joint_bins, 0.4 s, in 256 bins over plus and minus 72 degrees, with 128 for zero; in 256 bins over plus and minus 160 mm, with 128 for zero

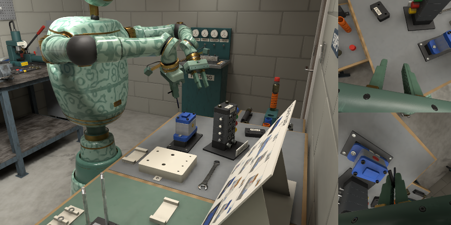R joints 103 33 -95 99 128 -81 35, 483 -64 194, 0 36 -93, -78 58 22, 5. L joints 106 55 -106 119 -127 59 24, 516 173 176, 48 -32 -82, -55 -84 0, 30. Torso joints 350. Base. Camera 908 -1000 506, -41 84 -35, 90 43 0

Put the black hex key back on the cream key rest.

99 146 153 141 118 139 39 0 120 125 135 134 131 111 123 83 128 128 128 128
